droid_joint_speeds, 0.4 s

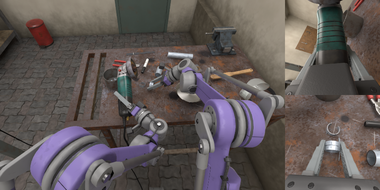R joints 7 31 115 46 76 95, 576 -88 16, 22 66 -72, 94 -34 -2, 35. L joints -39 22 146 -92 78 34, 449 68 100, 78 62 -7, 25 -41 -88, 59. Torso joints 279. Camera 32 -5 665, 59 -4 -80, -7 -100 0

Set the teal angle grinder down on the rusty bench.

[0.00, 0.00, 0.00, 0.00, 0.00, 0.00, 0.68, -0.06, -0.02, -0.21, 0.24, 0.38, 0.52, 0.39, 0.000]
